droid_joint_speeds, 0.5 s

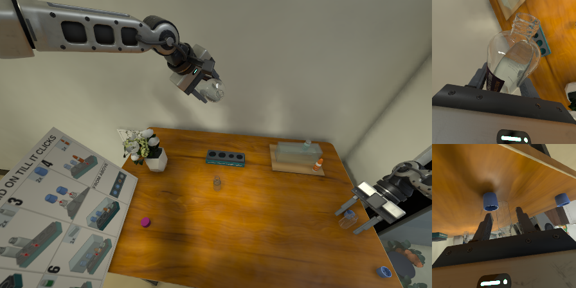R joints 43 56 -67 51 -65 92 44, 353 -384 29, -36 61 -71, -86 -50 0, 50. L joints 110 26 -115 80 -72 39 -92, 609 51 313, 44 -44 -78, -48 62 -62, 60. Torso joints 443. Base. Camera 121 5 568, 71 4 -70, 6 -100 0

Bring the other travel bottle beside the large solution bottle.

[0.00, 0.00, 0.00, 0.00, 0.00, 0.00, 0.00, 0.85, 0.00, 0.00, 0.00, 0.00, 0.00, 0.00, 0.00, 0.54, 0.000, 0.000, 0.000, 0.000]
